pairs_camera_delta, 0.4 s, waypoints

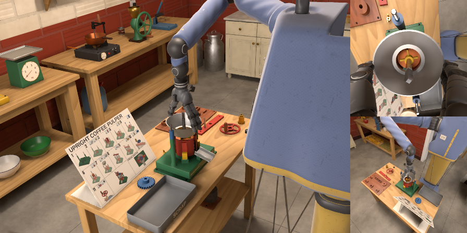R 40 21 1715, 7 87 48, 66 32 -68, 152, tips 0 -95 175, 15 92 178, -15 92 177. Base. Camera 1057, -6 -88 -47

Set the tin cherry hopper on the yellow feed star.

position x=+1 y=+8 z=+3 rotation rx=+0.6 ry=+0.1 rz=-0.3 grip=-4 thumb thumb_x=+0 thumb_y=+18 thumb_z=+7 index index_x=+0 index_y=-11 index_z=+4 middle middle_x=+0 middle_y=-16 middle_z=+5 | base forward=+0 left=+0 turn_left=+0.0
